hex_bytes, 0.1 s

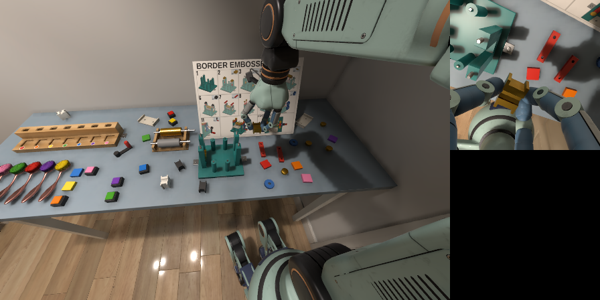R 115 325 337, 3 100 0, 100 -3 -2, 14, tips 0 -34 147, 6 1 147, -6 2 147. Base. Camera 507, 0 80 60, 100 0 0

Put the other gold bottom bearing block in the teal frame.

7F07488427F67F67C8ECD800800800800800800800800800800800800
